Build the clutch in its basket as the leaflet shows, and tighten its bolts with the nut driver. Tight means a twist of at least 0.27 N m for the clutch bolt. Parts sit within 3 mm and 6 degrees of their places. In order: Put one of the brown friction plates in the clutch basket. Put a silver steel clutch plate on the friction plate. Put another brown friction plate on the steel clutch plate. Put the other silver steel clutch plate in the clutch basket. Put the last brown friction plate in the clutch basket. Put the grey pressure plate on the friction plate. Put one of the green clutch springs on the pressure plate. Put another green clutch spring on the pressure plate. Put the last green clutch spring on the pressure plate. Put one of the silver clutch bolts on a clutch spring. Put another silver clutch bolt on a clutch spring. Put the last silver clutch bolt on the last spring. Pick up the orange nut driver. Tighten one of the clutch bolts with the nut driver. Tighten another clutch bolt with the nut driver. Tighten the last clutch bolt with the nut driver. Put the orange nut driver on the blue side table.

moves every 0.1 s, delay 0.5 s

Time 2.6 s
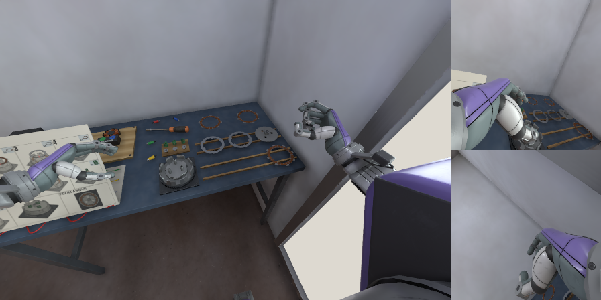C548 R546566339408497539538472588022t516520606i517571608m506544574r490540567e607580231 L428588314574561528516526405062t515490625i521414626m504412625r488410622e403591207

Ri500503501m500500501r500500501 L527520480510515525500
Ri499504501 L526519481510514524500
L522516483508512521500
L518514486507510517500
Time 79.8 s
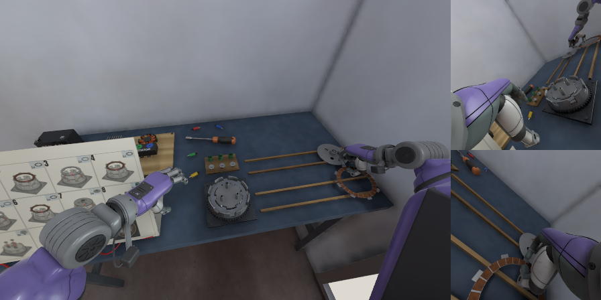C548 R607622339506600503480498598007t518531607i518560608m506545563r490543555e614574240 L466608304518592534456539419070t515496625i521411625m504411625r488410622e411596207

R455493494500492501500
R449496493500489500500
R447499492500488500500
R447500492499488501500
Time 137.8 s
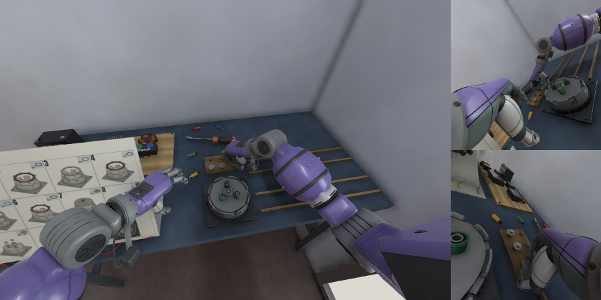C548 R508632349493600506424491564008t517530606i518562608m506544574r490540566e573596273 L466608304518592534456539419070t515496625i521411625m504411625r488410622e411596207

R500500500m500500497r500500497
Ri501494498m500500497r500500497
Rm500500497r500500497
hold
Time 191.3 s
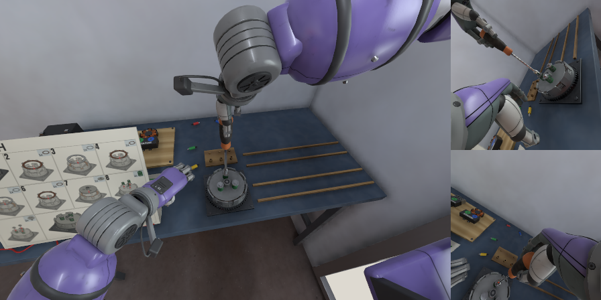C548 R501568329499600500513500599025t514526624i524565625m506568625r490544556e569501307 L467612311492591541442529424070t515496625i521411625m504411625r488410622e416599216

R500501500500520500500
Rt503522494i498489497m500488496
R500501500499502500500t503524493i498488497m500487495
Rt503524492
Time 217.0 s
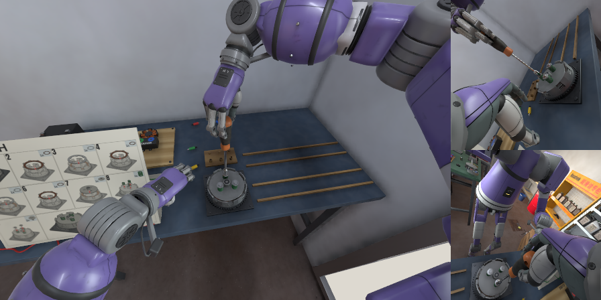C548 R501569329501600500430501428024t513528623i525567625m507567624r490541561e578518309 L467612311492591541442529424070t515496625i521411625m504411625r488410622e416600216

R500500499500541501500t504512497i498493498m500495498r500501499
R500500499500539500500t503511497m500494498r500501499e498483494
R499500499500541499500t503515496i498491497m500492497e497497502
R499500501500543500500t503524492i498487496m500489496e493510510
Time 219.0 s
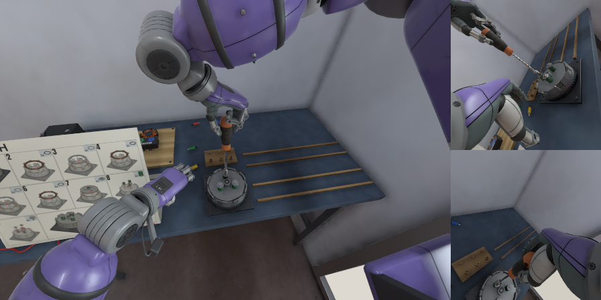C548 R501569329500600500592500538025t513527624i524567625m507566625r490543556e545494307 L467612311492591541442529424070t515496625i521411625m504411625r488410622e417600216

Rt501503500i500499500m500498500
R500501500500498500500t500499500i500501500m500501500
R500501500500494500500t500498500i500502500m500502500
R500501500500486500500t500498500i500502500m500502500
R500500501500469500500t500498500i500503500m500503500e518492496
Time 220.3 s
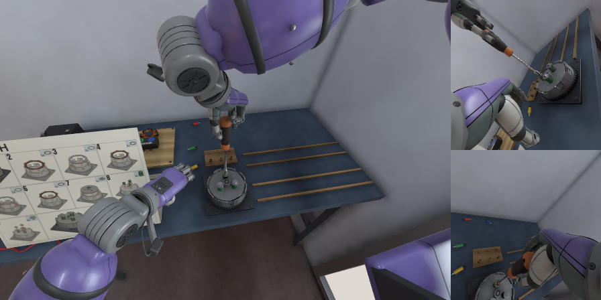C548 R501569329500600500541500591042t514519624i524575625m506575625r490542560e560492304 L467612311492591541442529424070t515496625i521411625m504411625r488410622e416600216

R501500501499451501500
R500501501499455501500
R500500501500459501500
R499500501500460500500e511532506
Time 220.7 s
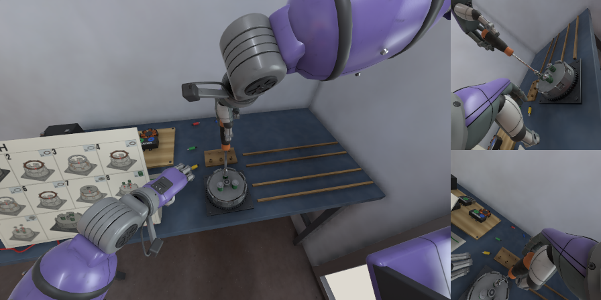C548 R501569329501600500465500594044t515518624i524576625m506576625r490540565e581497300 L467612311492591541442529424070t515496625i521411625m504411625r488410622e416600216

R500500501500458500500e506544511
R501501501499456500500e497543515
R501499501500452500500
R500503500500448500500
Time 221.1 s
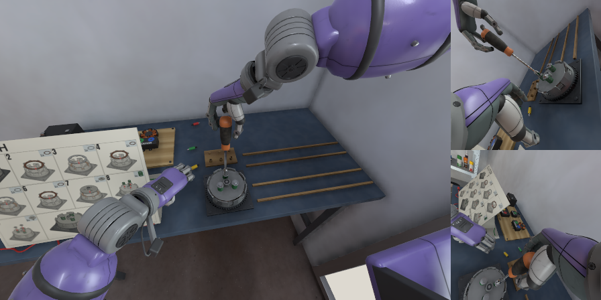C548 R501569329500600500415500553044t515518624i524576625m506576625r490540566e592504297 L467612311492591541442529424070t515496625i521411625m504411625r488410622e416600216

R499500500500446501500
R499500500500444500500e458508522
R499500500500445500500
R499500500501445500500
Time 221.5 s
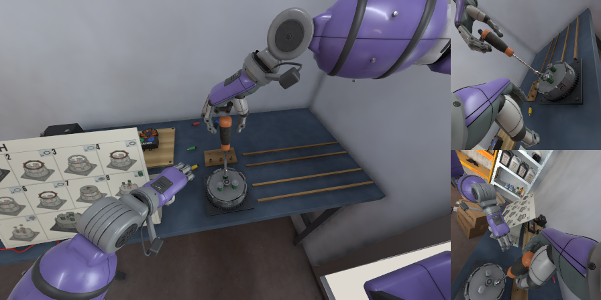C548 R501569329501600500400501493044t515518624i524576625m506576625r490540566e591519302 L467612311492591541442529424070t515496625i521411625m504411625r488410622e416600216

R500501499500460499500e463500512
R500500500501481499500
hold
hold
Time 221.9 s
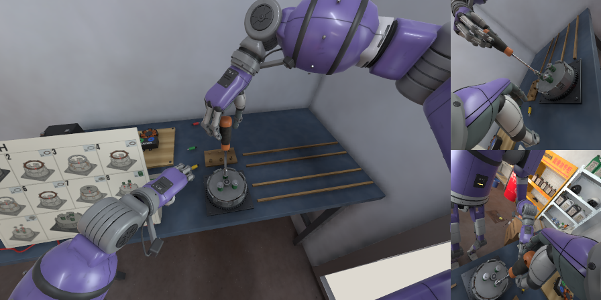C548 R501569329499600500433499426044t515518624i524576625m506576625r490540566e576524311 L467612311492591541442529424070t515496625i521411625m504411625r488410622e416600216

R501499500500495499500t500501500i500499500
R500499500500490499500t500506500i500494500m500494500
R500499500500488500500t500512500i500489500m500489500
R500500500500489500500t500511500i500489500m500489500
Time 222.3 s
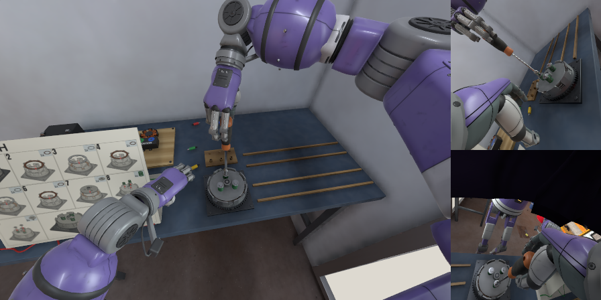C548 R501569329499600500464499407044t515518624i524576625m506576625r490540566e567524314 L467612311492591541442529424070t515496625i521411625m504411625r488410622e417600216

R500500500500493500500t501503500i500498500m500499500
Rt502518495i499494498m500494497r500500498
R500501500t504534487i498486495m500487494r500500497
Rt504539482i497481493m499482492r500500497
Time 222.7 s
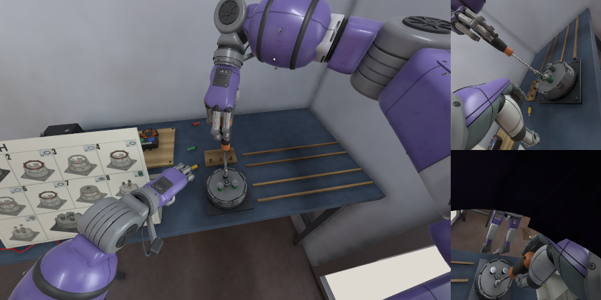C548 R501569329500600500475500403032t515523624i524570625m506570625r490540566e564524314 L467612311492591541442529424070t515496625i521411625m504411625r488410622e417600216

Rt504537483i497480493r500500497
Rt505539482i497477492m499479491r500500497
Rt505538482r500500497
Rr500501497
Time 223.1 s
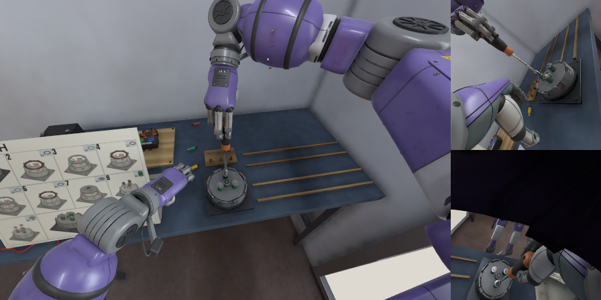C548 R501569329500600500481500402025t515528624i524568625m506568625r490540563e562524315 L467612311492591541442529424070t515496625i521411625m504411625r488410622e416600216

R500500500500503500500
R500500500500520500500e517498496
R500500500500539500500m501480492r500501498
R501500500500549500500
R501500500500552500500e545497484
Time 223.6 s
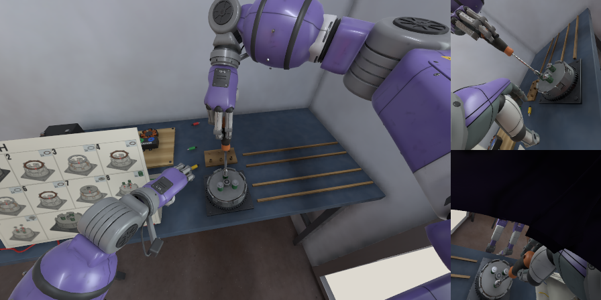C548 R501569329500600500481500402024t515528624i525567625m505567624r490540560e562524315 L467612311492591541442529424070t515496625i521411625m504411625r488410622e416600216

R500500500500552500500t510539482i496481493r500501499
R500500500500552501500t512538483i496483494e540490479
R501500500501552501500t513536484m498480492
R501500500500549501500t514535485i496484494m497481492
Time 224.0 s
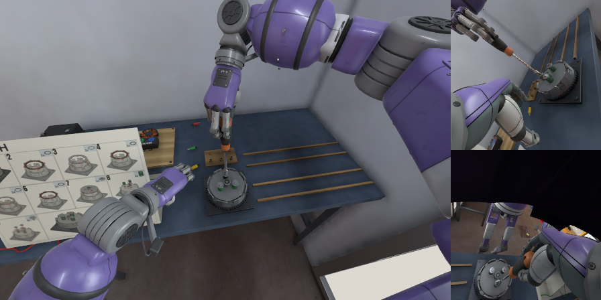C548 R501569329500600500449500414024t511528624i525566625m507568625r490542557e573524312 L467612311492591541442529424070t515496625i521411625m504411625r488410622e416600216

R500500500500539501500t514534486i496485495
R500500500500525501500t514534486m498482493
R500500501500512500500
R500500501500505500500t515534485i497484494
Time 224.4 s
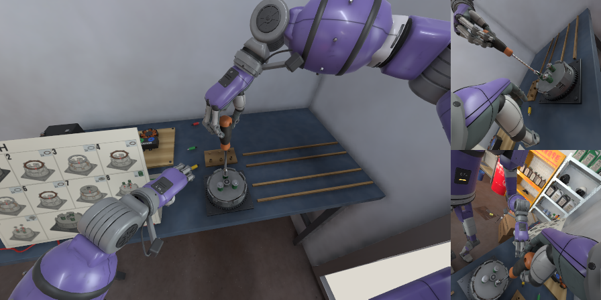C548 R501569329501600500405500470024t508528623i525565625m508568625r490543556e589521304 L467612311492591541442529424070t515496625i521411625m504411625r488410622e416600216

hold
hold
Rt514536484i497482494m499481492
Rt513538483i497480493
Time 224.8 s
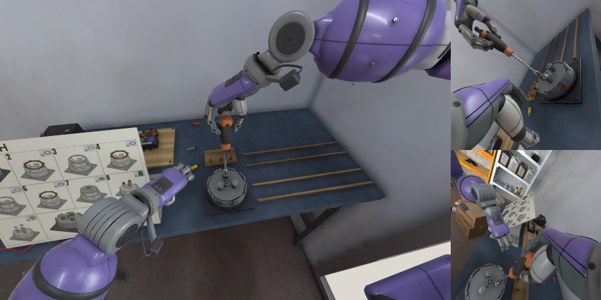C548 R501569329499600500401499517024t510527624i524565625m506568625r490543556e594518300 L467612311492591541442529424070t515496625i521411625m504411625r488410622e416600216

hold
R500500500500504500500
R500500500500512500500e501492497
R500500500500518500500
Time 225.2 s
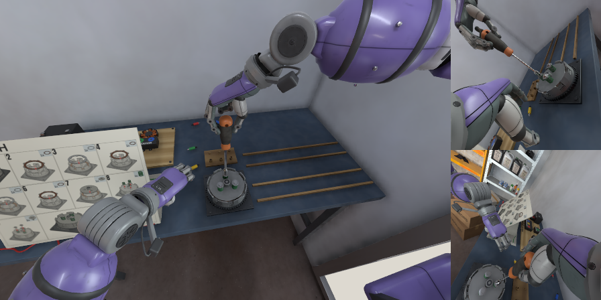C548 R501569329499600500402499518025t512527624i524566625m506568625r490543556e594518300 L467612311492591541442529424070t515496625i521411625m504411625r488410622e416600216

R500500500500520500500t514537483
R500500500500521500500
R501500500500521499500
R500500500500517499500
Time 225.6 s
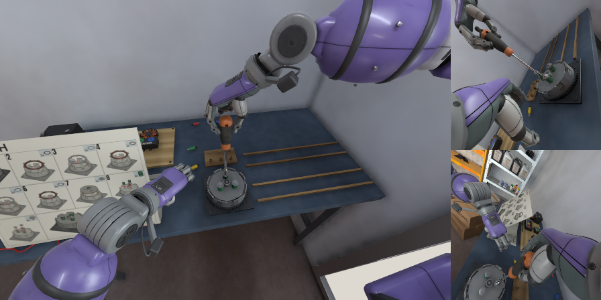C548 R501569329499600500402499521024t512528624i525566625m505568625r490543556e595517299 L467612311492591541442529424070t515496625i521411625m504411625r488410622e416599216

R500500501500510500500
hold
hold
hold
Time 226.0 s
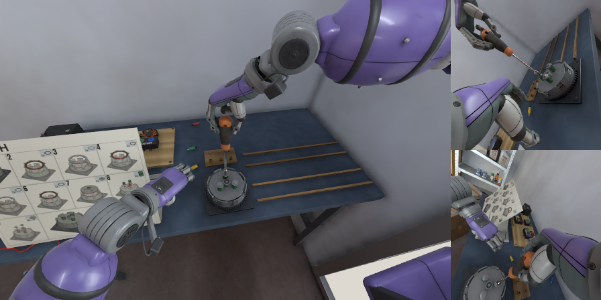C548 R501569329500600500412500547024t512528624i525566625m505568625r490543556e595514298 L467612311492591541442529424070t515496625i521411625m504411625r488410622e416600216

R500501500500509500500
R500501500500517500500t515537483e494493502
R500500500500521499500
R500500501500520500500
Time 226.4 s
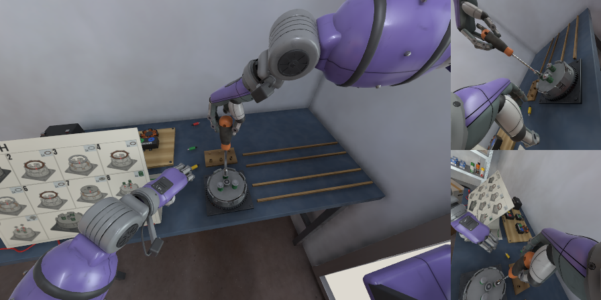C548 R501569329500600500417500556024t512528624i525566625m505568625r490543556e594514298 L467612311492591541442529424070t515496625i521411625m504411625r488410622e416600216

R500500501500513500500
R501500501500506500500t517537483
hold
hold
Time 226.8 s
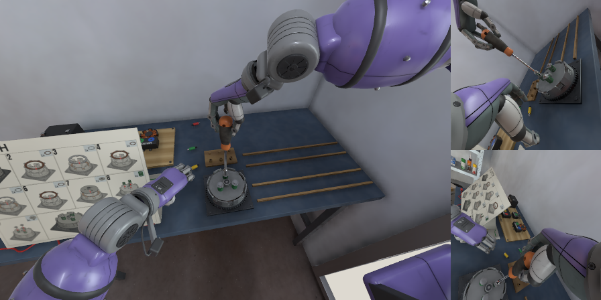C548 R501569329500600500426500567024t512528624i525566625m505568625r490543556e593512299 L467612311492591541442529424070t515496625i521411625m504411625r488410622e416600216

R500500500500507500500
R500500500500512500500t518536483i495481493
R500500500500515500500
R500500501500515500500
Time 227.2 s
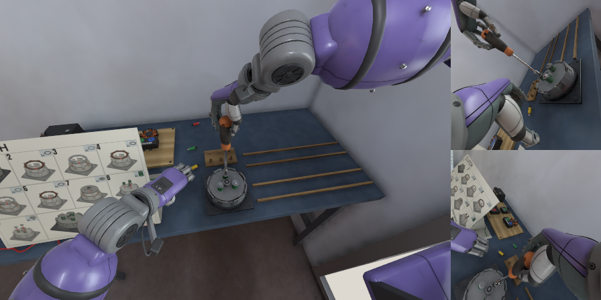C548 R501569329500600500436500577024t512528624i525565625m506568625r490543556e592511300 L467612311492591541442529424070t515496625i521411625m504411625r488410622e416600216

R501500501500510500500t519537483
Rt519538482i496480492
hold
hold
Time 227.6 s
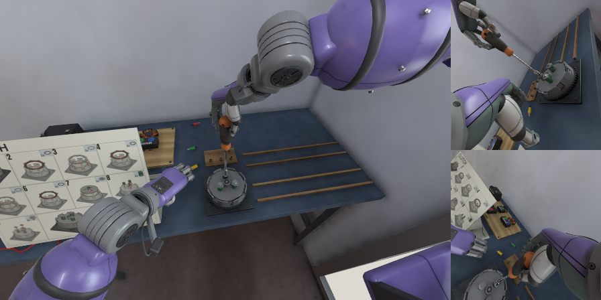C548 R501569329500600500443500582024t512527624i525566625m505568625r490543556e590511301 L467612311492591541442529424070t515496625i521411625m504411625r488410622e416600216

R500500500500499499500e501495499
R500500500500495500500t519539481i497479492m500480491
R500500501500494500500
R501499501500494500500
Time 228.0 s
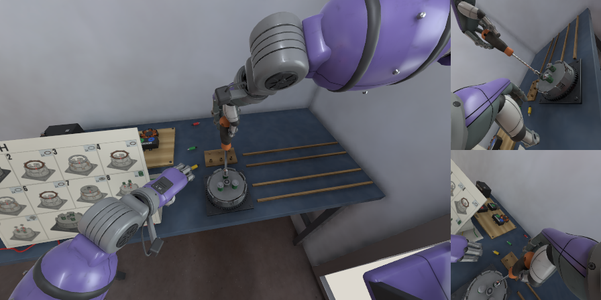C548 R501569329499600500451499587025t512527624i524566625m505568625r490543556e589510301 L467612311492591541442529424070t515496625i521411625m504411625r488410622e416600216

R501494500500496500500
R500489500500497500500
R499485500500495500500
R499483500500491500500t504537483i497481493m499483492
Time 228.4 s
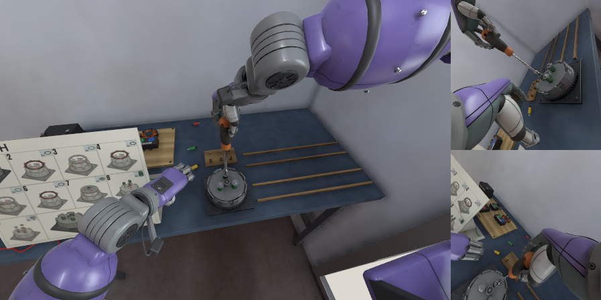C548 R501569329500600500446499584025t513527624i524566625m506567625r490543556e590510301 L467612311492591541442529424070t515496625i521411625m504411625r488410622e417600216

R499483498499485501500t503536484i497482494m499484493
R499484497499477501500t503535485i497482494
R502500495496470499500t503533486i497482494m500485494
R501502497496463499500
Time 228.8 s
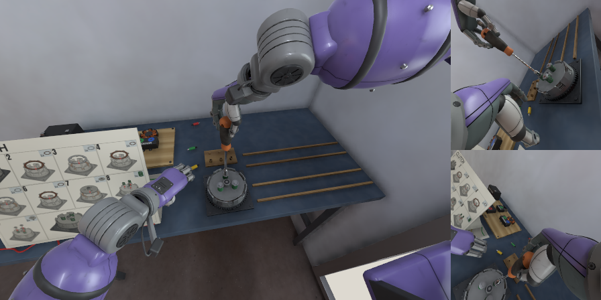C548 R502568328501600499439501579025t516527624i524566625m506567625r490543556e591510299 L467612311492591541442529424070t515496625i521411625m504411625r488410622e416600215

R501501497496460499500
R500500496497458500500t503534485m501484493e490510510
R500500495497458500500t503535485i497481493
R500500495496458500500
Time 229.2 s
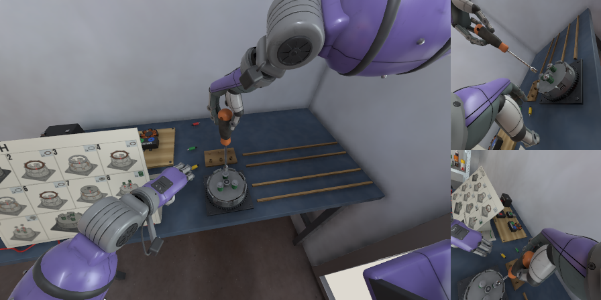C548 R501564328500600499420501560024t516527624i524567626m505566625r490543556e594512299 L467612311492591541442529424070t515496625i521411625m504411625r488410622e416600216

R500500495496458499500
R499500495497458499500e469506518
R499499495497459500500t504536484i496480493m499483492e468503516
R500499495497459500500e464502516
